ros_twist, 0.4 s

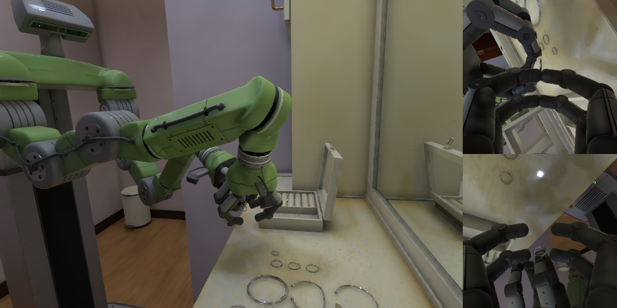R 638 -156 72, -21 37 -91, -86 -51 0, 24, tips 18 -20 130, 18 20 131, -18 20 130, -18 -20 130. L 642 -121 91, 70 -48 -53, -28 50 -82, 0, tips 18 7 130, 18 -6 130, -18 -6 130, -18 6 130. Camera 752 -654 311, -26 94 -20, 96 26 -5

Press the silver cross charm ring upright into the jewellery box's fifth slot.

right_twist: {linear: {x: 0.000, y: -0.018, z: 0.008}, angular: {x: -0.06, y: -0.06, z: 0.07}}
right_gripper: {position: 0.024}
right_thumb: {thumb_x: 0.000, thumb_y: 0.000, thumb_z: 0.000}
right_index: {index_x: 0.000, index_y: 0.000, index_z: 0.000}
right_middle: {middle_x: 0.000, middle_y: 0.000, middle_z: 0.000}
right_ring: {ring_x: 0.000, ring_y: 0.000, ring_z: 0.000}
left_twist: {linear: {x: -0.013, y: 0.040, z: 0.027}, angular: {x: 0.10, y: 0.00, z: -0.05}}
left_gripper: {position: 0.000}
left_thumb: {thumb_x: 0.000, thumb_y: 0.000, thumb_z: 0.000}
left_index: {index_x: 0.000, index_y: 0.000, index_z: 0.000}
left_middle: {middle_x: 0.000, middle_y: 0.000, middle_z: 0.000}
left_ring: {ring_x: 0.000, ring_y: 0.000, ring_z: 0.000}
